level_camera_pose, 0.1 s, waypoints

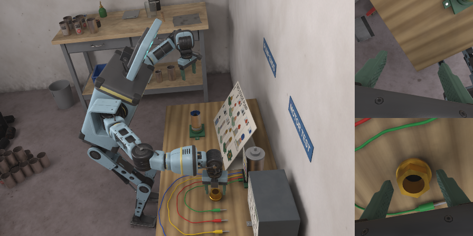R 38 1214 988, -1 100 -1, 99 1 -14, 68. L -46 984 1683, 0 100 1, -69 1 -72, 81. Base. Camera 1256, -7 61 79, 99 12 0
R509804497499600499599501486068 L489746671500600501431501428081 B500500500

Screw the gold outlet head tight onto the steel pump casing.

R509806497499600499599501486068 L489746671500600501430501429081
